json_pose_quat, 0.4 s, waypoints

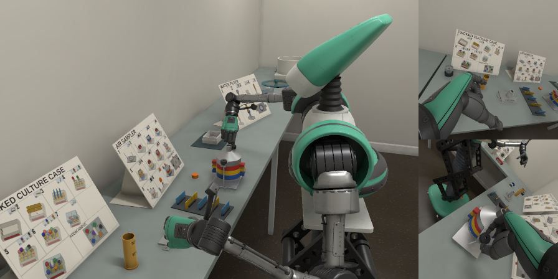R 366 -561 131, 3 2 -100, -4 100 1, 14, tips 15 27 125, 15 68 125, 7 43 74, -10 40 66, -21 39 59. L 378 284 241, 0 -82 -57, -100 1 -1, 68, tips 15 9 124, 15 -103 125, 6 -44 74, -10 -40 66, -21 -39 60. Base. Camera 154 1136 828, 17 -92 -36, -98 -18 -1
{"right": {"position": [0.366, -0.561, 0.131], "rotation": [0.014, -0.021, 1.000, 0.008], "gripper": 0.014, "thumb": [0.015, 0.027, 0.125], "index": [0.015, 0.068, 0.125], "middle": [0.007, 0.043, 0.074], "ring": [-0.010, 0.040, 0.066], "little": [-0.021, 0.039, 0.059]}, "left": {"position": [0.378, 0.284, 0.241], "rotation": [0.328, 0.623, -0.630, 0.329], "gripper": 0.068, "thumb": [0.015, 0.009, 0.124], "index": [0.015, -0.103, 0.125], "middle": [0.006, -0.044, 0.074], "ring": [-0.010, -0.040, 0.066], "little": [-0.021, -0.039, 0.060]}, "base": [0.000, 0.000, 0.000]}

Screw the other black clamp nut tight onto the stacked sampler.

{"right": {"rotation": [0.010, 0.246, 0.969, 0.000], "gripper": 0.000, "thumb": [0.018, 0.055, 0.114], "index": [0.019, 0.041, 0.115], "middle": [0.007, 0.043, 0.071], "ring": [-0.010, 0.040, 0.063], "little": [-0.021, 0.039, 0.057]}, "left": {"position": [0.378, 0.284, 0.242], "rotation": [0.329, 0.625, -0.630, 0.325], "thumb": [0.015, 0.010, 0.124], "middle": [0.006, -0.043, 0.072], "little": [-0.022, -0.039, 0.060]}}
